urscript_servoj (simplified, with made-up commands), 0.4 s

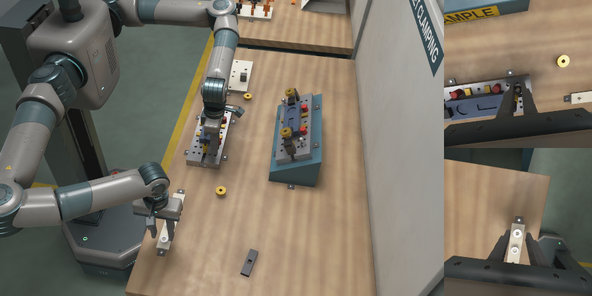R joints 100 82 -110 121 -94 80 -51, 444 -479 897, 0 0 -100, -100 1 0, 42. L joints 96 0 -103 92 -85 77 -90, 535 -120 917, 0 0 -100, 0 -100 0, 17. Torso joints 698. Base. Camera 720 -1077 1936, -11 68 -72, 98 17 1
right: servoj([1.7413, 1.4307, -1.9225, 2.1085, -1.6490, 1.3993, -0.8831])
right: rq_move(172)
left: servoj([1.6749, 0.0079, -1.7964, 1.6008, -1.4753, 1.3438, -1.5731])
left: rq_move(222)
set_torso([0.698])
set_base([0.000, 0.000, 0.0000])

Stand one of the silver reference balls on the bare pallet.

left: servoj([1.6674, 0.0078, -1.8019, 1.5979, -1.4825, 1.3386, -1.5732])
left: rq_move(254)
set_base([0.000, 0.000, 0.0004])
